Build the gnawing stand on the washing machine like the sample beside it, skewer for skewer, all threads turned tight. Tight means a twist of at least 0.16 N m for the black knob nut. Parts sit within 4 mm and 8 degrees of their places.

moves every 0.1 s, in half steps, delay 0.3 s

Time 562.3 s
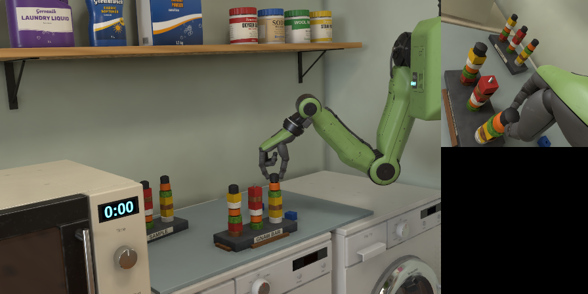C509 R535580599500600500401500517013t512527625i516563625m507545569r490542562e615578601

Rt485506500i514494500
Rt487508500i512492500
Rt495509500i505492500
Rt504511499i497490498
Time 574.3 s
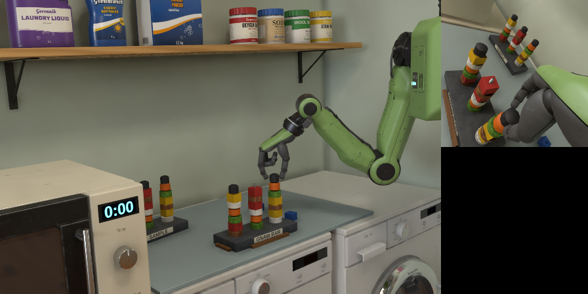C509 R535580599500600500401500517019t511523625i519569625m507545569r490542562e615578601

Rt507512499i494489498
Rt509511499i493489497
Rt510507500i495492498
Rt511506499i495493497
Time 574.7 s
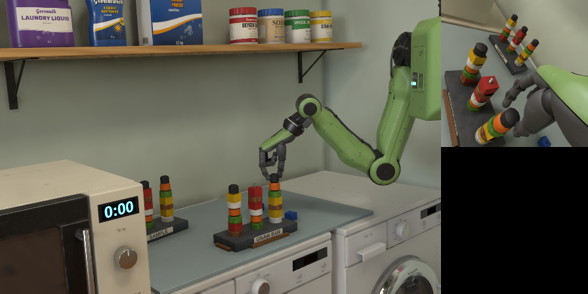C509 R535580599500600500401500517007t498531625i532561625m507545569r490542562e615578601

Rt511506499i494493497
Rt512507498i494493496
Rt512508498i493493497
Rt513509498i494492497
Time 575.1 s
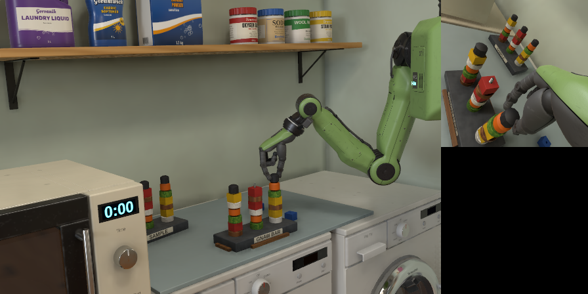C509 R535580599500600500401500517004t500533625i528559626m507545569r490542562e615578601

Rt512510497i494491497
Rt511512497
Rt509513497i497490497
Rt504499500i498503500
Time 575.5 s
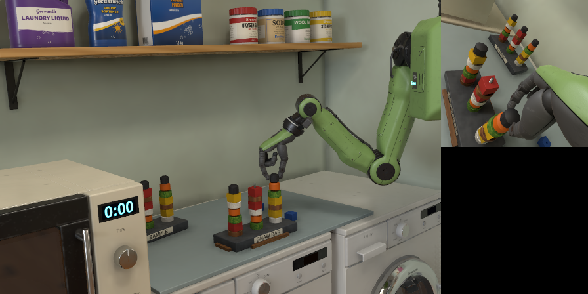C509 R535580599500600500401500517010t505529625i522562625m507545569r490542562e615578601

Rt502497500i499506500
Rt500497499i501505500
Rt494499500i506502500
Rt488503500i512498500
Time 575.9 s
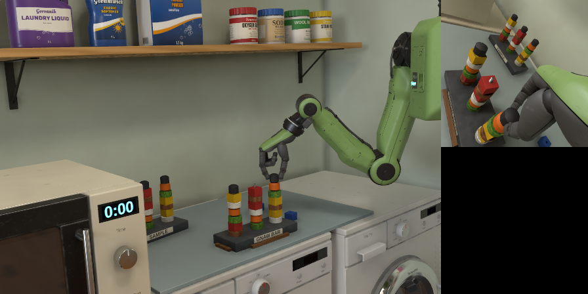C509 R535580599500600500401500517013t513526625i515564625m507545569r490542562e615578601

Rt485507500i515494500
Rt489509500i511492500
Rt497509499i503491499
Rt506511499i496489498
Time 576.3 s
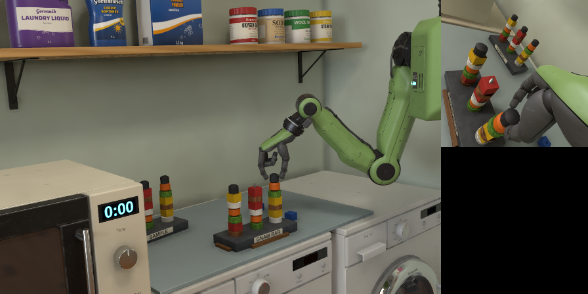C509 R535580599500600500401500517018t508524625i521568626m507545569r490542562e615578601

Rt510512499i493488497
Rt510507500i494492498
Rt510506500
Rt511506499i494493497
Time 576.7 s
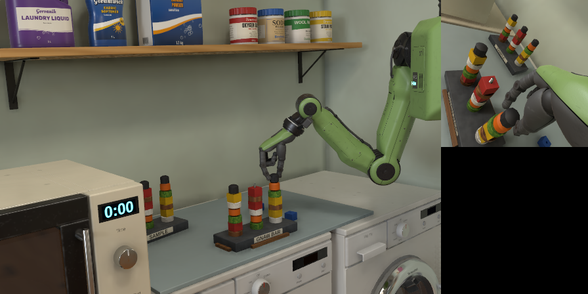C509 R535580599500600500401500517003t499533624i530558625m507545569r490542562e615578601

Rt511507498i494493496
Rt512508498i493493496
Rt513509497i494493496
Rt512510497i494492497
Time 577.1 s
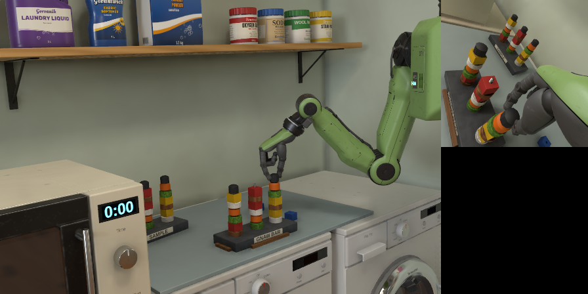C509 R535580599500600500401500517004t501532625i528559626m507545569r490542562e615578601

Rt511511497i495491497
Rt510512497
Rt504500500i497502500
Rt503497500i499505500
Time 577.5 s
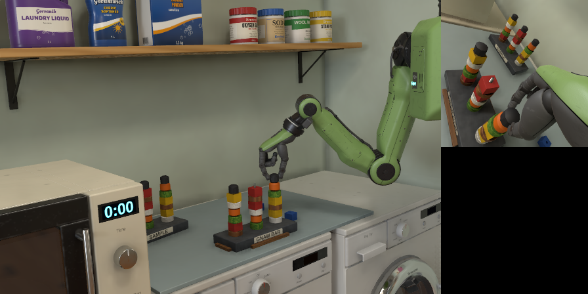C509 R535580599500600500401500517011t508528624i520563625m507545569r490542562e615578601

Rt502496500i500506500
Rt498498500i504503500
Rt491501499i510500500
Rt485506500i514495500
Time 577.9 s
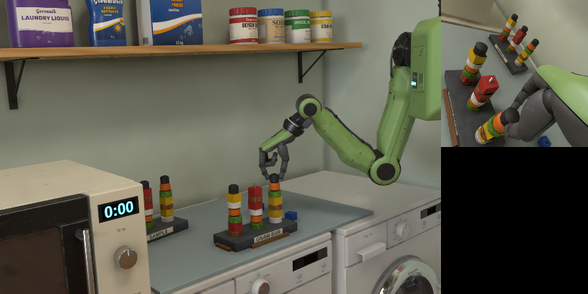C509 R535580599500600500401500517015t513525625i515565625m507545569r490542562e615578601

Rt486508500i513493500
Rt493509500i506492500
Rt503511499i499490498
Rt509512499i494488497
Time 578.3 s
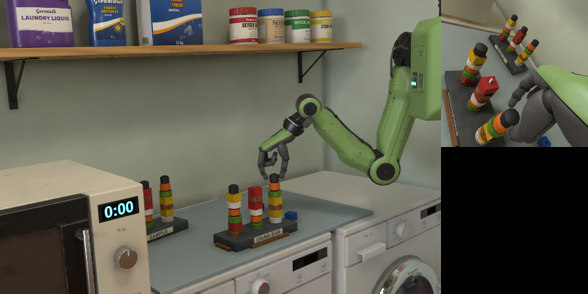C509 R535580599500600500401500517017t505525625i525567625m507545569r490542562e615578601

Rt511508500i494491498
hold
Rt510506499i494493497
Rt511507499i494493497
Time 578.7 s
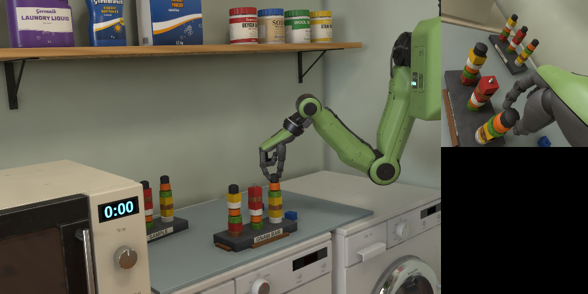C509 R535580599500600500401500517003t500534625i530558625m507545569r490542562e615578601

Rt512507498i494493496
Rt513508498i494493497
Rt513509497i494492497
Rt512510497i494491497
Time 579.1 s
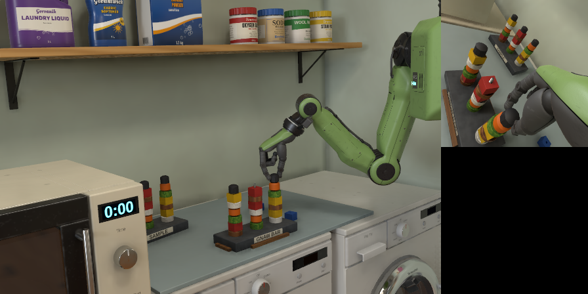C509 R535580599500600500401500517006t502531625i526560626m507545569r490542562e615578601

Rt511512497
Rt506500500i496502500
Rt504498500i498504500
Rt503496500i499506500
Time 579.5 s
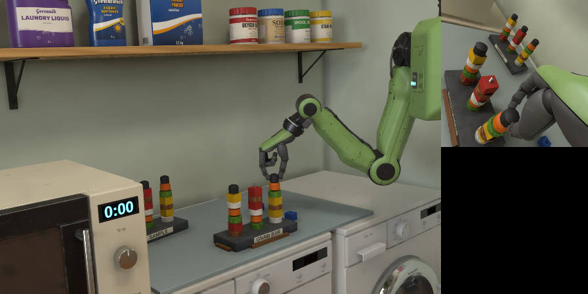C509 R535580599500600500401500517012t509527625i519563626m507545569r490542562e615578601

Rt500498500i502504500
Rt493500500i507501500
Rt487504500i513496500
Rt485508500i514493500
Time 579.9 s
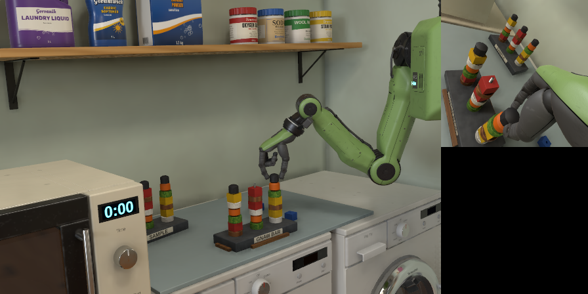C509 R535580599500600500401500517017t514524625i515567626m507545569r490542562e615578601

Rt490509499i509492499
Rt499510499i501491499
Rt507511499i495489498
Rt509511499i493489497
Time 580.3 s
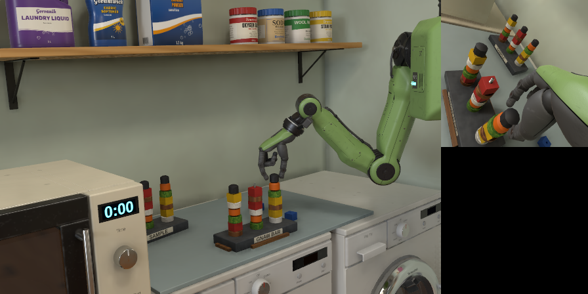C509 R535580599500600500401500517014t502526625i528565626m507545569r490542562e615578601

Rt510507500i494492498
Rt510506499i495493497
Rt511506499i495493497
Rt512507498i495493496
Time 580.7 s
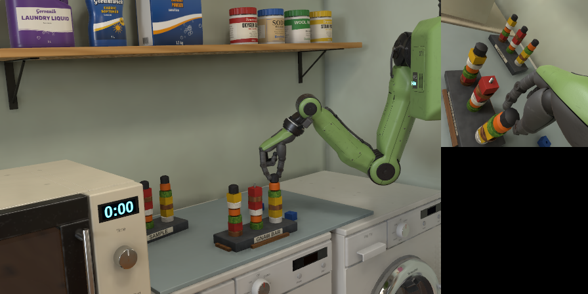C509 R535580599500600500401500517003t500534625i529558625m507545569r490542562e615578601

Rt512508498i494493497
Rt512509498i493492497
Rt512510497i493492497
Rt512511497i495491497
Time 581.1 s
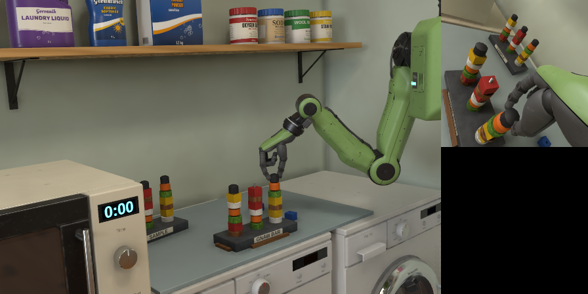C509 R535580599500600500401500517007t503531625i526560625m507545569r490542562e615578601

hold
Rt505500500i498502500
Rt503497500i499505500
Rt502497500i500505500
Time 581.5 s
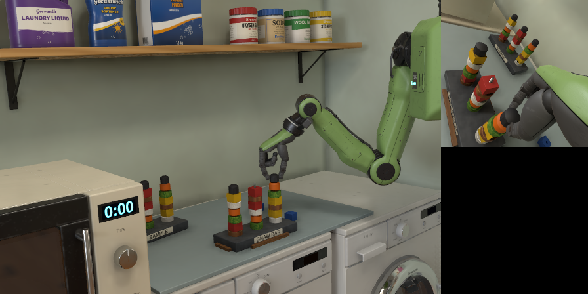C509 R535580599500600500401500517012t510527625i517563625m507545569r490542562e615578601

Rt496498500i505503500
R500502500t489502500i511499500
Rt485506500i514494500
Rt487508500i512493500
